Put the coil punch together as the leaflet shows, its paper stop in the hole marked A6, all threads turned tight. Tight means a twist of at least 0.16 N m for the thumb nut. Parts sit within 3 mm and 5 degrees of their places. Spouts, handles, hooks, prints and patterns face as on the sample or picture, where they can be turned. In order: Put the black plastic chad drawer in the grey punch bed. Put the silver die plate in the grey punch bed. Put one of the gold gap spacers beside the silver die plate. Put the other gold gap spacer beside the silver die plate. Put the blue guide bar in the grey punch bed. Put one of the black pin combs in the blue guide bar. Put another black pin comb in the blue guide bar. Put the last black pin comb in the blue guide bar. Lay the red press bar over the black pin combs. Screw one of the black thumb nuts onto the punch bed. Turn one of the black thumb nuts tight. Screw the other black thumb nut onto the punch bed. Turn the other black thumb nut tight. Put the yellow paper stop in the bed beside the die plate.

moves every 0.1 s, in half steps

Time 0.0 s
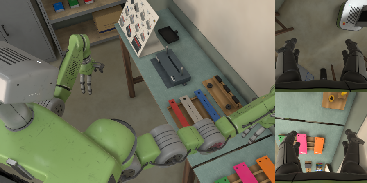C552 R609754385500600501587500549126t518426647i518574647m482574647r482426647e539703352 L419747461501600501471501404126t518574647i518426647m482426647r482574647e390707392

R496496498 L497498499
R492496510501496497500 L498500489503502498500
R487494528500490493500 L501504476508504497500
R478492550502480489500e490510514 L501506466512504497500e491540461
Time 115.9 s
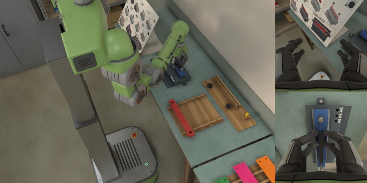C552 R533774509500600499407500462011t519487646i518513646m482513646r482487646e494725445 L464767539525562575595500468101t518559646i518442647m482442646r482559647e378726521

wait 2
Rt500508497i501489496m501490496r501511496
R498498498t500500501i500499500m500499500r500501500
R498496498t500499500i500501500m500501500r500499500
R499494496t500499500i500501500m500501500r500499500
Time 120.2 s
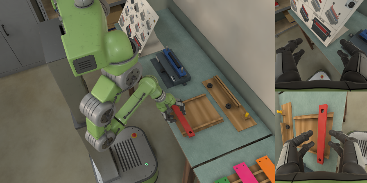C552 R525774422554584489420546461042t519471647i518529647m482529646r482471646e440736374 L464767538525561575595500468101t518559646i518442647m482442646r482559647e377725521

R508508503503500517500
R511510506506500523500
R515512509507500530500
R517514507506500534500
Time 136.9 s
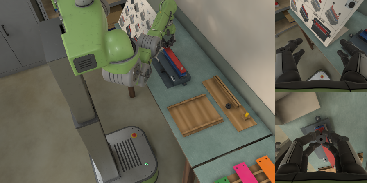C552 R520764543500600500600500503002t519491646i518509646m482509646r482491646e493702470 L464767539525562575595500468101t518559646i518442647m482442646r482559647e378725521

R498510498
R500508498
R500506498
hold
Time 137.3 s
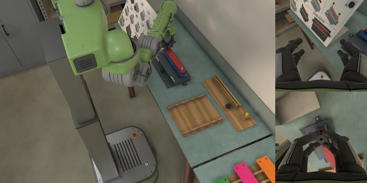C552 R520766543500600500600500503002t519491646i518509646m482509646r482491646e493702470 L464767539525562575595500468101t518559646i518442647m482442646r482559647e378725521

R498498498
Rt499508496i501488494m501489495r501512494
Rt499510495i501485493m501487494r501515493
R498500498t499513493i501481490m501483491r501519490
Ri501480490m501481491r501520490
R498502498t500513494i500480490m500480490
R498502498500502500500
R498502498500506500500t500513493i500480489r500521489
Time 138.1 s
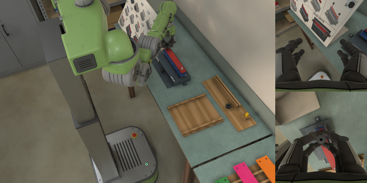C552 R520766543500600500600500503000t519494645i518508645m482508645r482492646e493703470 L464767539525562575595500468101t518559646i518442647m482442646r482559647e378725521

R498502498500514500500t499514493i500477487m500478488r500524487
R496502497500532500500m500478488
R496502497500552500500
R498500498500578500500
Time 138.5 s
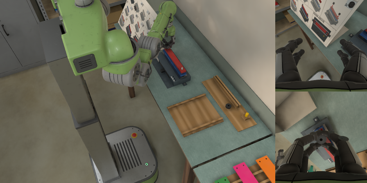C552 R520766543500600500599500486000t519496644i518507645m482505644r482494645e493704470 L464767539525562575595500468101t518559646i518442647m482442646r482559647e378725521

R498500498500600500500
R498500498500614500500
R498500498500616500500
R498500498500616500500
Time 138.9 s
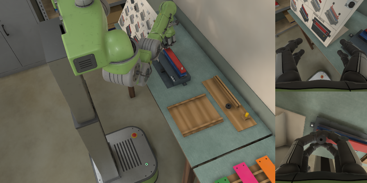C552 R520766543500600500558500418000t519496644i518507645m482505644r482494645e493707471 L464767539525562575595500468101t518559646i518442647m482442646r482559647e378725521

R498500498500614500500
R498500498500614500500
R498500498500616500500
R498500498500616500500
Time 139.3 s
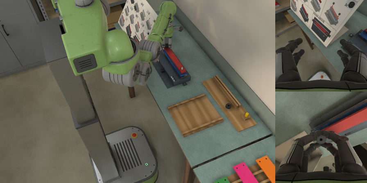C552 R520766543500600500479500402000t519496644i518507645m482505644r482494645e493710471 L464767539525562575595500468101t518559646i518442647m482442646r482559647e378725521

R498500498500614500500
R498500498500616500500
R498500498500616500500
R498500498500614500500
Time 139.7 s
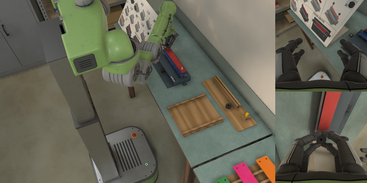C552 R520766543500600500414500449000t519496644i518507645m482505644r482494645e493712471 L464767539525562575595500468101t518559646i518442647m482442646r482559647e378725521

R498500498500614500500
R498500498500614500500
R498500498500616500500
R498500498500614500500
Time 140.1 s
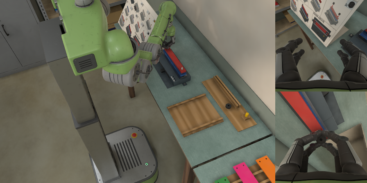C552 R520766543500600500402500517000t519496644i518507645m482505644r482494645e493714471 L464767539525562575595500468101t518559646i518442647m482442646r482559647e378725521

R498500498502616500500
R499500496502616500500
R499500496500616500500
R498500498500616500500
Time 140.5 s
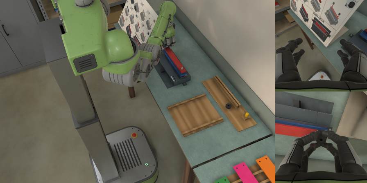C552 R520766543500600500455500589000t519496644i518507645m482505644r482494645e494715471 L464767539525562575595500468101t518559646i518442647m482442646r482559647e378725521

R498500498500612500500
R498500498502592500500
R498500498500568500500
R498500498500538500500
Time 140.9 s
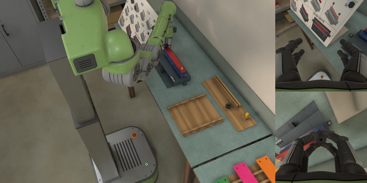C552 R520766543500600500515500599000t519496644i518507645m482505644r482494645e494716472 L464767539525562575595500468101t518559646i518442647m482442646r482559647e378725521

hold
hold
hold
R498500498500496500500t499511494i500481490m500483491r500519490
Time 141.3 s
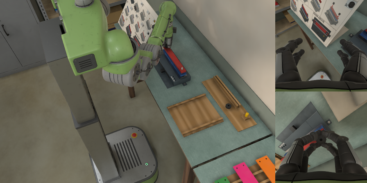C552 R520766543500600500526500597000t519496644i518507645m482505644r482494645e494716472 L464767539525562575595500468101t518559646i518442647m482442646r482559647e378725521

R498498498500490500500t499502498i500492496m500494497r500508496
R498498498500482500500t499492501i500505500m500507501r500495500
R498498498500470500500t499488502i500510501m500511502r500490501
R499498496502446500500t499488502i500511502m500512502r500489501
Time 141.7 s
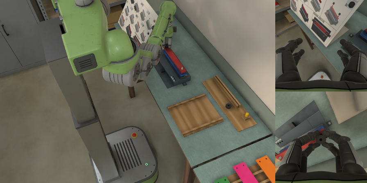C552 R520766543500600500510500600009t519487645i518512645m482511645r482488645e494716472 L464767539525562575595500468101t518559646i518442647m482442646r482559647e378725521

R499498496502424500500t499489502i500510502m500512502r500490502
R499498496500406500500t500496501i500504501m500507501r500496501
R498498498500396500500t500501500i500500501m500501500r500500501
R500498498500392500500i500499500m500498500
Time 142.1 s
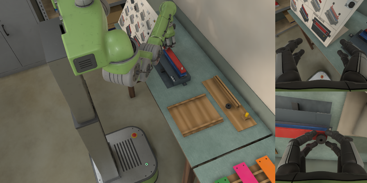C552 R520766543500600500444500583020t518482647i518518647m482519646r482482647e494715471 L464767539525562575595500468101t518559646i518442647m482442646r482559647e378725521

R500498498500390500500
R500498498500390498500i500499500
R498498498500390500500
R497498495500390500500
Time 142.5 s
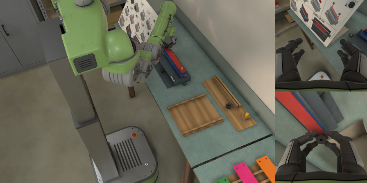C552 R520766543500600500402500519018t518483646i518517647m482517646r482483647e494714471 L464767539525562575595500468101t518559646i518442647m482442646r482559647e378725521

R498496498502390500500
R498500498500390500500
R500498498500390500500
R498498498500390500500
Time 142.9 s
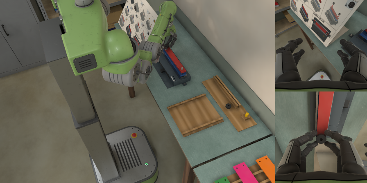C552 R520766543500600500417499444018t518483646i518517647m482517646r482483647e494712471 L464767539525562575595500468101t518559646i518442647m482442646r482559647e378725521

R499498496502390500500
R499498496502390500500
R499498496500390498500
R498498498500390498500
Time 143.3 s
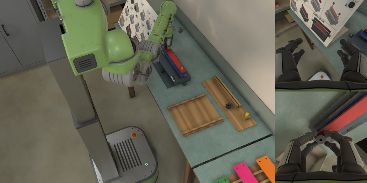C552 R520766543500600500482500402018t518483646i518517647m482517646r482483647e493710471 L464767539525562575595500468101t518559646i518442647m482442646r482559647e378725521

R498498498500390500500
R500498498500392500500
R500498498500390500500
R498498498500390500500
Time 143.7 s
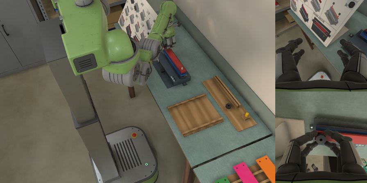C552 R520766543500600499548500412018t518483646i518517647m482517646r482483647e493708471 L464767539525562575595500468101t518559646i518442647m482442646r482559647e378725521

R498498498502390500500
R497498495502390500500
R499498496500394500500
R498498498500410500500
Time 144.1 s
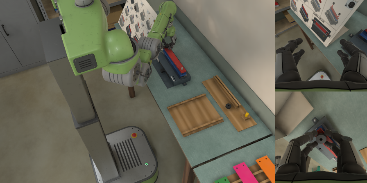C552 R520766543500600500598500480018t518483646i518517647m482517646r482483647e493705470 L464767539525562575595500468101t518559646i518442647m482442646r482559647e378725521

R500496500500434500500
R498498498500464500500
R499498496500486500500
R499500496
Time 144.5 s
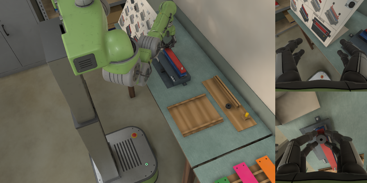C552 R520766543500600500600500503018t518483646i518517647m482517646r482483647e493703471 L464767539525562575595500468101t518559646i518442647m482442646r482559647e378725521

hold
Rt500502500i500497499m500498500r500504499
R498498498500504500500t500505500i500494499m500496500r500506499
R498498498500508500500i500495500m500495500r500506500
R498498498500508500500t500505500i500496500m500495500r500505500
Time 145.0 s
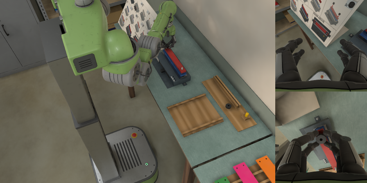C552 R520766543500600499600500501011t518486646i518513646m482515646r482487646e493703471 L464767539525562575595500468101t518559646i518442647m482442646r482559647e378725521

R499498496500508500500i500497500m500495500
R501498496502508500500t500506497i500491496m500491496r500509496
R500498498502510500500t500513493i500481490m500481490r500519490
R498498498500518498500i500483491
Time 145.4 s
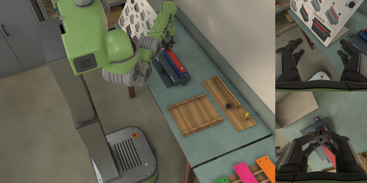C552 R520766543499600500600501494001t518491645i518508645m482508645r482493645e494704470 L464767539525562575595500468101t518559646i518442647m482442646r482559647e378725521

R498496498500532498500t500510496i500486493m500487494r500514493
R498496498500556500500t500509496i500486493m500487494r500515493
R498496498500580500500i500485493m500486494
R498496498500596500500t500510496r500515493
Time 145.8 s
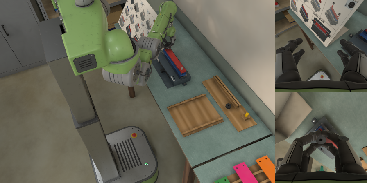C552 R520767543500600499591500458000t519494644i518505644m482506644r482494644e493706471 L464767539525562575595500468101t518559646i518442647m482442646r482559647e378725521

R498496498500604500500m500486493r500516492
R498496498500606500500i500485493m500485493
R498496498500606498500i500486494m500487494r500514493
R498496498500608498500t499506498i500489495m500490496r500511495
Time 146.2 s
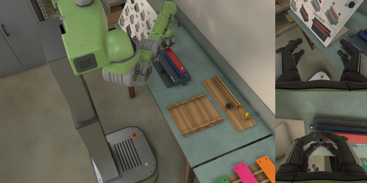C552 R520767543500600500538500407000t519495644i518505644m482506644r482495644e493709471 L464767539525562575595500468101t518559646i518442647m482442646r482559647e378725521

R500496498500608500500t499504498i500492496m500492497r500509496
R500496498500608500500t499503499i500494497m500495498r500506497
R500496498500608500500t499501500i500497499m500497499r500504499
R498496498500608500500t499500500i500498499m500498499r500502499
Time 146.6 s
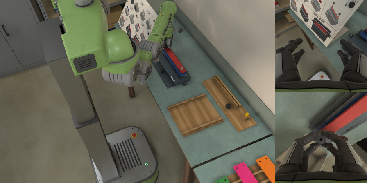C552 R520766543500600500462499407000t519494645i518506645m482507645r482494645e494711471 L464767539525562575595500468101t518559646i518442647m482442646r482559647e378725521

R498498498500608500500t499499500i500499500m500499500r500501500
R498498498500608498500i500499500m500499500r500501500
R500498498500608498500t500499500i500501500m500500501r500499500
R500498498500608500500t500499501
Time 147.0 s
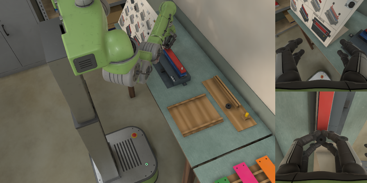C552 R520766543500600500408500460000t519493645i518507646m482508646r482493646e493713471 L464767539525562575595500468101t518559646i518442647m482442646r482559647e378725521

R500498498500608500500i500501500r500499500
R500498498500608500500t499499501m500501500
R498498498500608500500
R499498496500608500500r500499500
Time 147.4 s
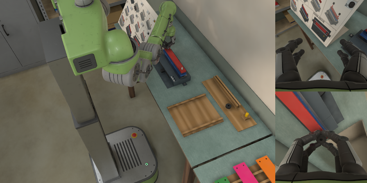C552 R520766543500600500406500535000t519493646i518508646m482508646r482493646e494715471 L464767539525562575595500468101t518559646i518442647m482442646r482559647e378725521

R498500498500608500500
R500500498500608500500t500499500i500501500
R498498498500608500500
R501498496500608500500i500501501
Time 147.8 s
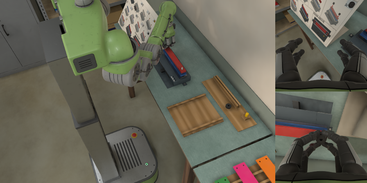C552 R520766543500600500458500591000t519492646i518507646m482508646r482492646e494715472 L464767539525562575595500468101t518559646i518442647m482442646r482559647e378725521

R499498496502604500500
R498498498502588500500
R498498498500566500500
R498498498500538500500i500501500
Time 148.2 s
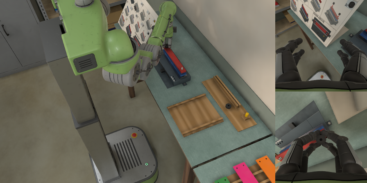C552 R520766543500600500519500598000t519492646i518507646m482508646r482492646e494716472 L464767539525562575595500468101t518559646i518442647m482442646r482559647e378725521

hold
hold
hold
R499498496500494500500t499499501i500502501m500501501r500499501
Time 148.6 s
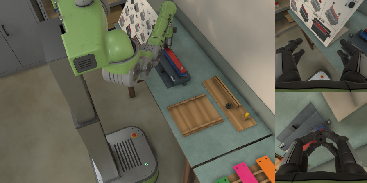C552 R520766543500600500526500597000t519492646i518507646m482508646r482492646e494716471 L464767539525562575595500468101t518559646i518442647m482442646r482559647e378725521

R499498496500484500500t499496501i500505501m500504501r500495501
R498498498500464500500t499492501i500508501m500507501r500492501
R500498498500442500500i500508501m500508501r500492501
R500498498500416500500t500493500i500508500m500509501r500494500
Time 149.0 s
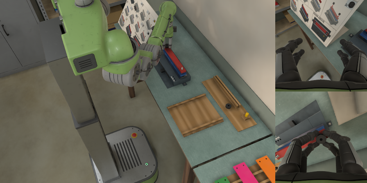C552 R520766543500600500501500600012t518485647i518514647m482513646r482486647e494716472 L464767539525562575595500468101t518559646i518442647m482442646r482559647e378725521

R498500498500398500500t500497500i500504500
R498500498500388500500t500499500i500501500m500502500
R499498496500386500500
R499498496500386500500m500499500
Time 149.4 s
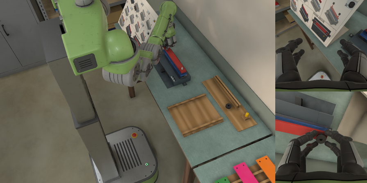C552 R520766543500600500432500573018t518483647i518517647m482518647r482483646e494715471 L464767539525562575595500468101t518559646i518442647m482442646r482559647e378725521

R498498498500386500500
R498498498502386500500
R498498498502386500500
R499498496500386498500
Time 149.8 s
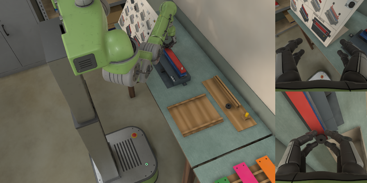C552 R520767543499600500400499500018t518483647i518517647m482517647r482483646e494714471 L464767539525562575595500468101t518559646i518442647m482442646r482559647e378725521

R498496498500386498500
R498498498500386500500
R498498498500386500500
R501498496500386500500
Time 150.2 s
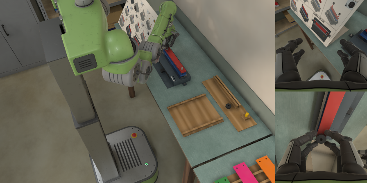C552 R520766543500600500432500427018t518483647i518517647m482517647r482483646e494712471 L464767539525562575595500468101t518559646i518442647m482442646r482559647e378725521

R499498496500386500500
R498498498500386500500
R498498498500386500500e500482500
R498498498502386500500
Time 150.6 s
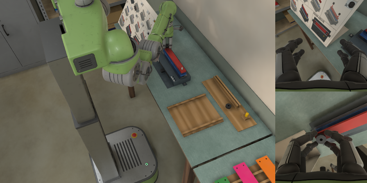C552 R520766543500600499507499400018t518483647i518517647m482517647r482483646e494709471 L464767539525562575595500468101t518559646i518442647m482442646r482559647e378725521

R498498498502386500500
R499500496500388500500
R500496498500386500500
R498498498500386500500
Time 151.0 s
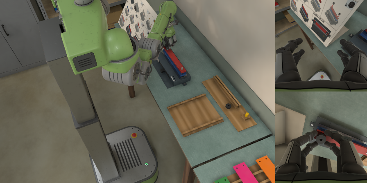C552 R520766543500600499577500436018t518483647i518517647m482517647r482483646e493706471 L464767539525562575595500468101t518559646i518442647m482442646r482559647e378724521

R498498498502390500500
R499498496500408500500
R499498496500432500500
R498498498500464500500
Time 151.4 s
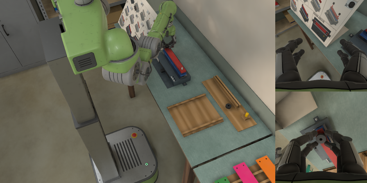C552 R520766543500600499600500492018t518483647i518517647m482517647r482483646e493704471 L464767539525562575595500468101t518559646i518442647m482442646r482559647e378724521

R498500498500486500500
hold
hold
R499498496500506500500t500504500i500497500m500497500r500503500
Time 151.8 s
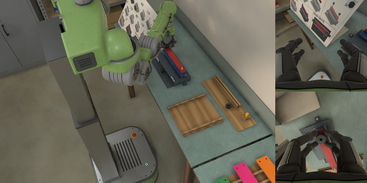C552 R520766543500600499600500503018t518483647i518517647m482517647r482483646e493703471 L464767539525562575595500468101t518559646i518442647m482442646r482559647e378724521

R499498496502508500500t500506500i500494500m500495500r500505500
R499498496502508500500t500506500m500495500
R498498498500508500500t500504500i500495500m500495500r500505500
R498498498500508500500t500503498i500496498m500496498r500503498
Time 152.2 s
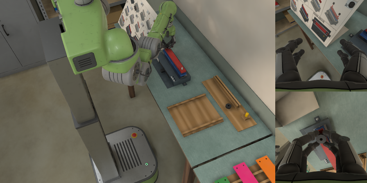C552 R520766543500600500600500498008t518488647i518512647m482512647r482488647e493704470 L464767539525562575595500468101t518559646i518442647m482442646r482559647e378724521

R498498498500510500500t500508496i500490495m500490495r500509496
R499498496500518500500t500506497i500493496m500492496r500506497
R498496498500532500500t500507497i500492496m500491496r500507497
R498496498500556500500t500509496i500487494m500487494r500512495
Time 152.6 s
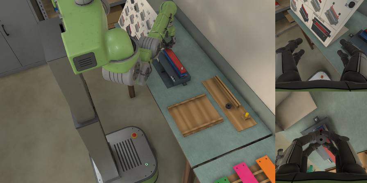C552 R520766543500600500599500484001t518491645i518508645m482508645r482492644e493705470 L464767539525562575595500468101t518559646i518442647m482442646r482559647e378724521

R498496498500580498500t500510496i500486494m500487494r500512495
R499496496500596498500
R498496498500604500500m500487494
R498496498500608500500t499508497i500487494r500512495
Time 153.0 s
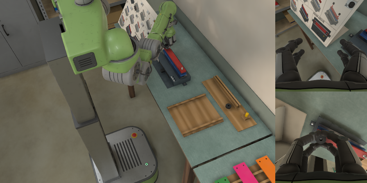C552 R520767543500600500576500435000t519494645i518506644m482506644r482494644e493707471 L464767539525562575595500468101t518559646i518442647m482442646r482559647e378724521

R498496498500608500500i500488494m500488495r500511495
R498496498500608498500i500489495m500489496r500510496
R498496498500608498500t500505498i500491497m500491497r500508497
R498496498500608500500t500503499i500494498m500494498r500505498
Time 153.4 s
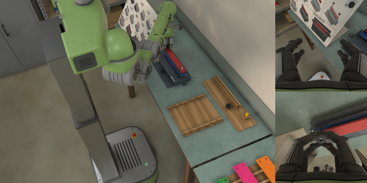C552 R520766543500600500500500400000t519494645i518506645m482506645r482494645e493710471 L464767539525562575595500468101t518559646i518442647m482442646r482559647e378724521

R498496498502608500500t500501499i500496498m500496498r500503499
R498498498500608500500t499501500i500498499m500497499r500502500
R498498498500608500500t499500500i500499499m500498500r500501500
R498498498500608500500t499500500m500499500r500500501
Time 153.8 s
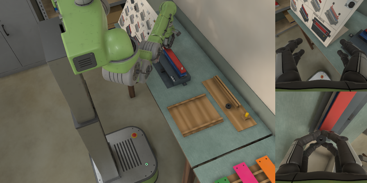C552 R520766543500600500430500429000t519493646i518507646m482507646r482493646e493712471 L464767539525562575595500468101t518559646i518442647m482442646r482559647e378724521

R499498496500608500500i500499500m500499500
R498498498500608500500t500499500i500501500m500499500r500499500
R500498498500608500500m500501500
R499498496500608500500
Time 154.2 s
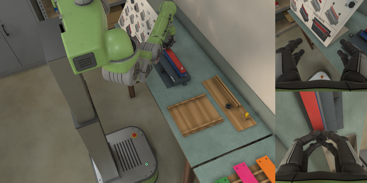C552 R520766543500600500400500498000t519492646i518507646m482508646r482492646e493714471 L464767539525562575595500468101t518559646i518442647m482442646r482559647e378724521

R499498496500608500500r500499500
R498500498500608500500
R498498498500608500500
R499498496500608500500m500499500
